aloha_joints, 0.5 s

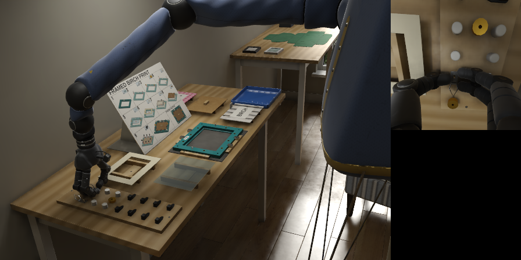R joints 92 5 -124 65 -59 16 76, 907 17 14, 0 0 -100, 21 98 0, 10, tips 0 -20 158, 15 12 160, -15 14 159. Torso joints 820. Base. Camera 228 1042 773, 26 -87 -43, -96 -26 -6
[1.606, 0.089, -2.173, 1.134, -1.032, 0.272, 1.319, 0.07, 0.000, -0.020, 0.158, 0.015, 0.012, 0.160, -0.015, 0.014, 0.159, 0.820, 0.000, 0.000, 0.000]

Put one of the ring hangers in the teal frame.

[1.620, 0.096, -2.164, 1.149, -1.043, 0.274, 1.323, 0.00, 0.000, -0.016, 0.157, 0.015, 0.008, 0.158, -0.015, 0.014, 0.158, 0.820, 0.000, 0.000, 0.000]
